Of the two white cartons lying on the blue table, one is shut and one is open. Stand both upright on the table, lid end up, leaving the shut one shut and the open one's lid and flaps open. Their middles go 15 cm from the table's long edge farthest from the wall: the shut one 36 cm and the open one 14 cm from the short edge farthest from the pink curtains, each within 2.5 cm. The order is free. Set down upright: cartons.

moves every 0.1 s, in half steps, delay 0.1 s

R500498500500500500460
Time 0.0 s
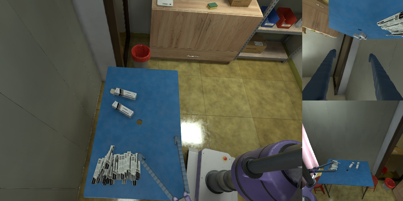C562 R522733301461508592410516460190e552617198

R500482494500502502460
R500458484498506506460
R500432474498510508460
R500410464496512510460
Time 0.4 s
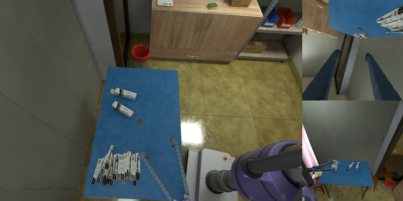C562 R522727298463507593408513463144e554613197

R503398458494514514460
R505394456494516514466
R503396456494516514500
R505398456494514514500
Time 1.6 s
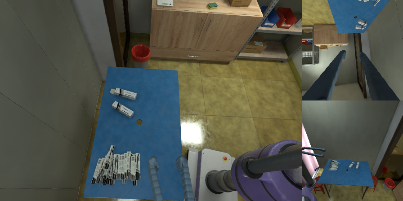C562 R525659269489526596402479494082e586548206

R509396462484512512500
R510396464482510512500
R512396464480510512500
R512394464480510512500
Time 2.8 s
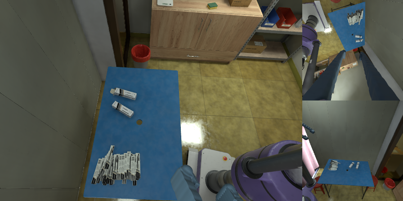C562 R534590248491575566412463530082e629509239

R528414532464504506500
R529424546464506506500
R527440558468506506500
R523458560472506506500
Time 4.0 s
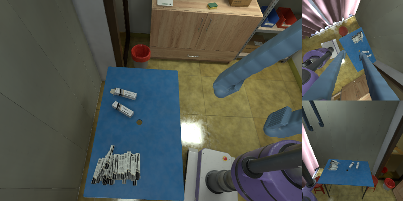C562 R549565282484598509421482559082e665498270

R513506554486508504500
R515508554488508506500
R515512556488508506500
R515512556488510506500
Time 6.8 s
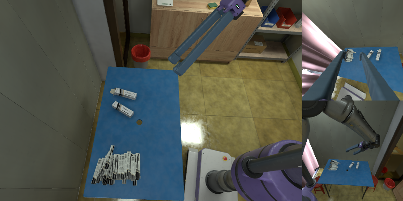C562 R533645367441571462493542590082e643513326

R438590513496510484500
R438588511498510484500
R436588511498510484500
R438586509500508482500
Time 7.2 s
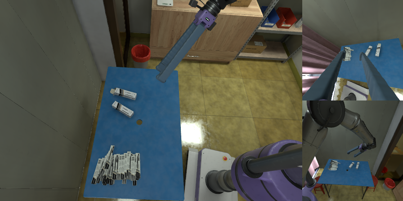C562 R519666371448577463504546589082e628523336

R436586511502508482500
R434588511504508484500
R434586509504508484500
R434586511506508484500
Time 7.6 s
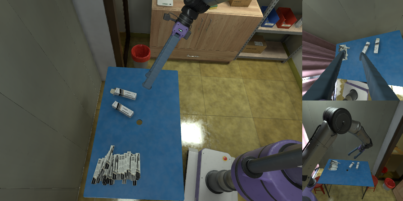C562 R505686374458583464515545588082e611536344

R432588509508508484500
R434586509508508484500
R434584509510508484500
R434588509510508484500
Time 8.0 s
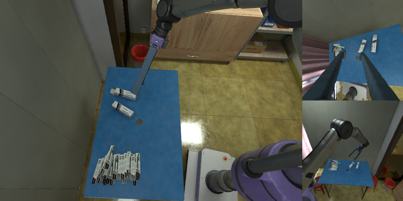C562 R490705376469590469525539588082e593552347

R436588507512508484500
R440590505514510484500
R442592505516510484500
R446596505516510484500
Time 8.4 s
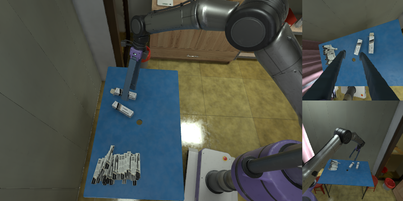C562 R476726378481595477535528589082e575571346

R452598505518512484500
R458600505520514486500
R462602505522514486500
R472592506520512486500
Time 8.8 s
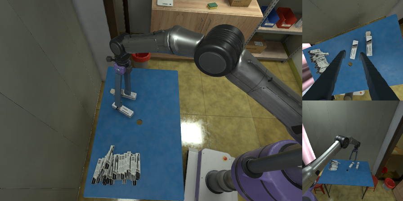C562 R466748379493599490546512588082e559594341

R484572504516510490500
R492542502512506494500
R498514500
R498500500504502502500
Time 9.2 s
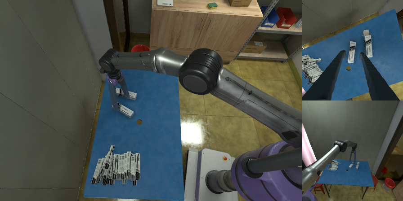C562 R462762379501600499551500586082e550613336

hold
hold
R498520500
R496544500
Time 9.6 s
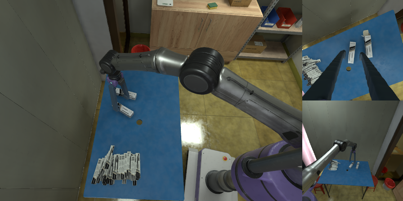C562 R462762380500600500552500585082e550611335

R494568498
R494578496
R496576498
R498562500
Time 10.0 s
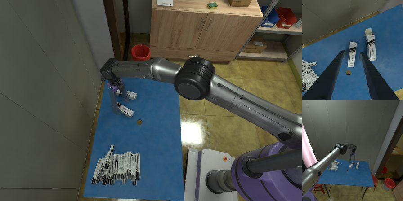C562 R461778379501600500552500585082e548624335

R500544500
R500526500
R498510500
hold
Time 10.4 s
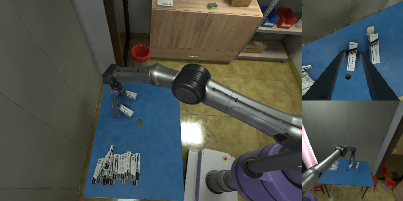C562 R461787379500600500552500585082e547633336

hold
R500496498500500502460
R502498498500500502460
R502498500500500500460
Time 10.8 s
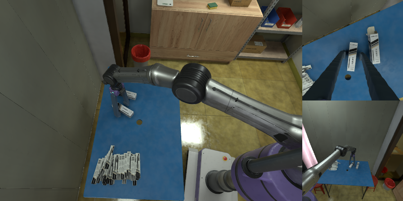C562 R461787379499600500552500585077e547632336

R500496500500500500474
hold
R500498500
R500496500
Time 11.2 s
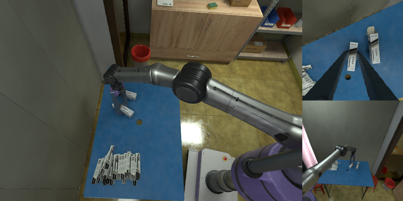C562 R461787379499600500552500585042e547631336

R500484500
R502468500502498500500
R510448500504494502500
R516438500508490502500
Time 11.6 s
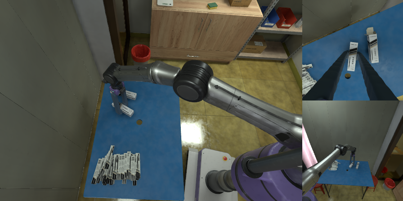C562 R461783379499600501551500586042e547628336

R516448502510490502500
R510472500508490502500
R504490500
R502494500
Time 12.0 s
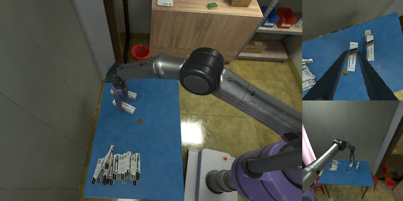C562 R464774380495600507545496589042e549609333

R502496500500500498500
R500498498
hold
hold
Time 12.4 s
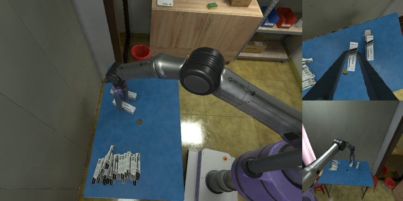C562 R464774380496600507544495589042e549609333

hold
hold
R510482504504498504500
R520466508508498510500
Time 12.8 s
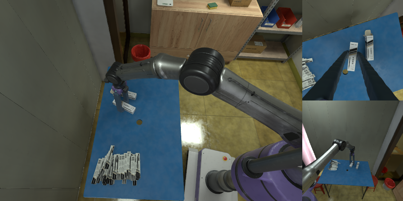C562 R464774380496600507544495590042e549609333

R526460506512496516500
R526468506512492518500
R526472506512490520500
R532470508512490524500
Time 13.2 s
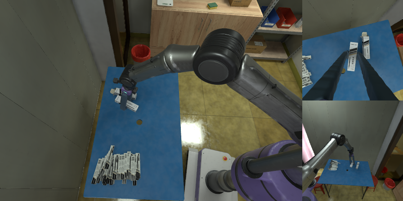C562 R469767382482597516541493591042e555590331

R536470506512490528500
R540472505510490528500
R544472507508490528500
R550474509506492530500
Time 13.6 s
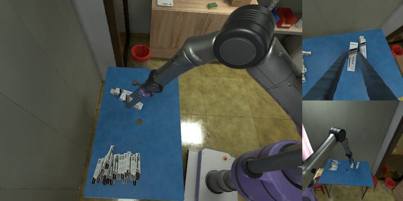C562 R478760383460589522535493593042e565574333

R554480501506492532500
R556480503506490532500
R562482505504490530500
R566486507504490532500
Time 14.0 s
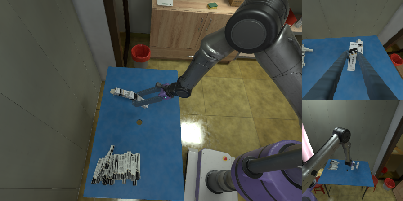C562 R491756384439576523531495595042e574570344

R570492507504490534500
R574498507504490534500
R576502507504490536500
R572506505504492536500
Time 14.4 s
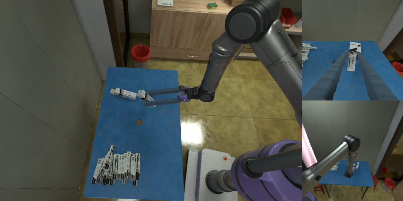C562 R507755386421558521525498597042e585583365

R564510505502494536500
R554514503502494536500
R546516505504494536500
R542518505504494536500
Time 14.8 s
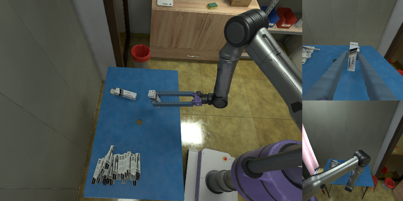C562 R521757387409536519521502598042e601610389

R536520502506494536500
R532518500508494534500
R528518500508494530500
R526520500508496526500
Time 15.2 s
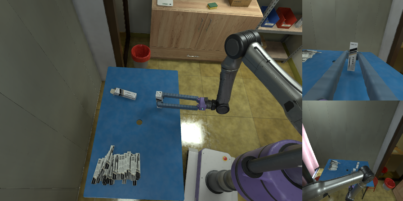C562 R529761388402512516516502599042e619643402

R524524500506498518500
R520526500504500510500
R512522500
R502516498
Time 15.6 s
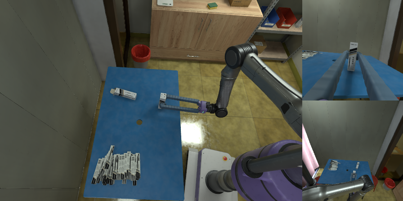C562 R534767388401499514514500599042e629664404

R498510498
R498504498
R500504498
hold
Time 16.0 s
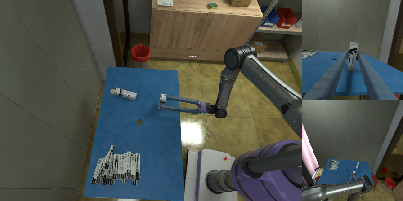C562 R534769388401499515515500599042e629667403

hold
R500502498500500498540
hold
hold
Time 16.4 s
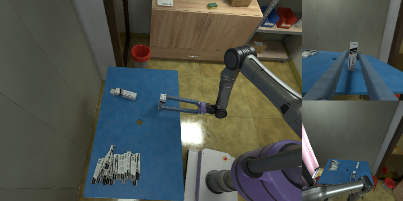C562 R534769388401500515515500599058e629667403

hold
R504498498498502500500
R524498494492504498500
R548498489486506496500
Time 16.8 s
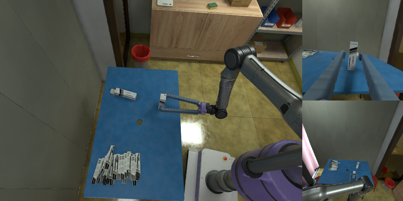C562 R535769388401500516516501599082e629667403

R578496487482506494500
R596496489482504490500
R600492499486496488500
R596488509490488486500
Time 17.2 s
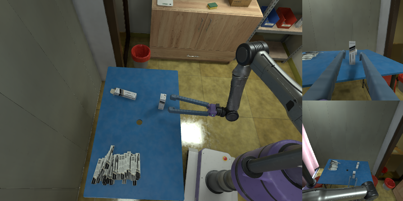C562 R553769386402509520521513597082e645663408

R590482527494486480500
R581478547498490474500
R551474561504490472500
R519472572508490472500
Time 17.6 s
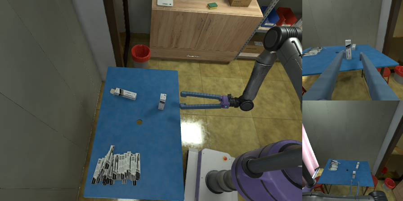C562 R571766393404524514518513598082e672642413

R491472576510492470500
R465474572510494468500
R443476567510496468500
R423480559508502466500
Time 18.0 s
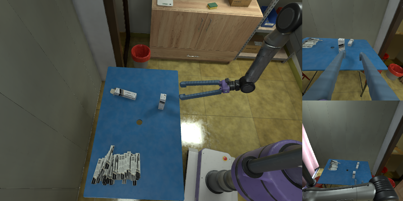C562 R567760409411543511513503599082e664610409

R413482551508508466500
R409484539506512468500
R410488531504514470500
R410492523504518472500
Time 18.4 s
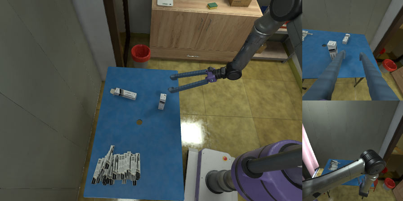C562 R548757420424562516517495598082e636586396

R410494515504520474500
R410496509504520476500
R408498507502520478500
R404500503502522478500
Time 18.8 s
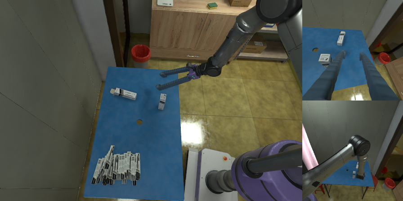C562 R528757424439575526529490595082e609573378

R398504497500522476500
R404504491496520478500
R422504491496514484500
R440504493496510488500
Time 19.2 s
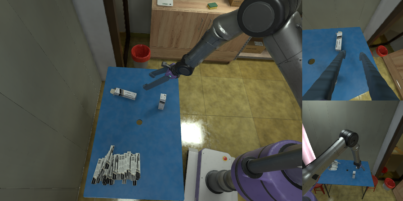C562 R507758423456584532540487591082e588571360

R446504493494508490500
R434508487490506488500
R420512483486504484500
R416514481482498484500
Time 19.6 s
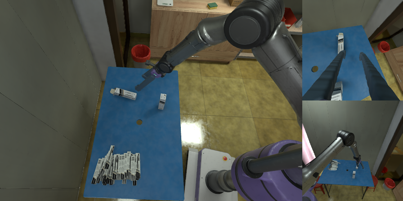C562 R493760421467590528544488589082e577575353

R428516477482492486500
R436516475482488488500
R438518473484484490500
R440524471488482492500
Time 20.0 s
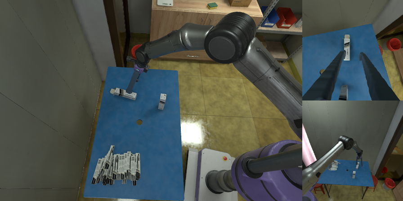C562 R477764416478597513537496593082e568591352

R452524473492486496500
R466520478498492502500
R482510488500496504500
R494502496
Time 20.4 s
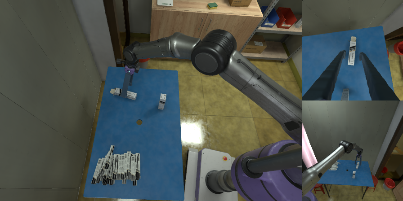C562 R468769411481598506529499596082e561607352

hold
hold
hold
hold
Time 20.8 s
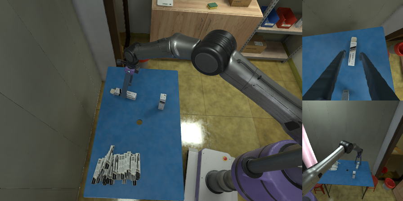C562 R467769411480598506528500596082e561607352

hold
R500494498
hold
hold
hold
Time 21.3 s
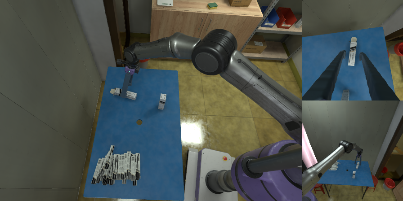C562 R467769411480598506528500596082e562607352

R492520502
R484544504500498500500
R482564504
R484564504
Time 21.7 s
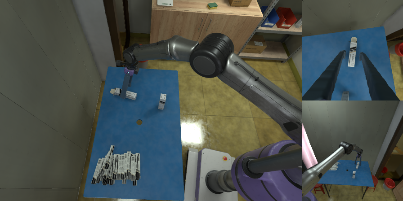C562 R465774411481598506528500596082e560613353

R488546502
R492530502
R496512500
hold
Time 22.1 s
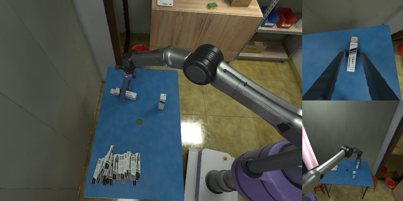C562 R463785412481598505527500596082e558625353

hold
R502496498500500502460
R502498500500500502460
R500496500500500500460
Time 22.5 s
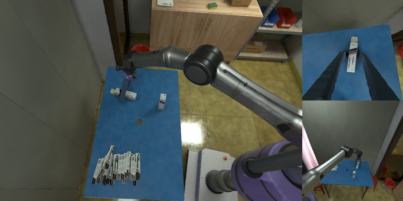C562 R463786412480598506528500596081e559625353

hold
hold
hold
hold
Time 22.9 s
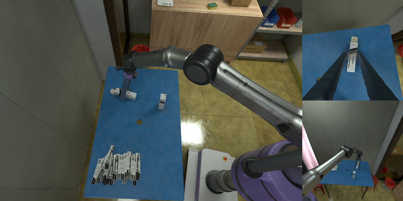C562 R463786412480598506528500596042e559625353

R504490502
R510480506502502500500
R520464512504504500500
R528456514506506502500
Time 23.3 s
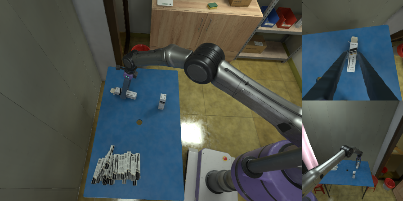C562 R464784413480598506528500596042e559622353

R524458512508506504500
R518470508510506506500
R512482506510504504500
R508486502506504502500
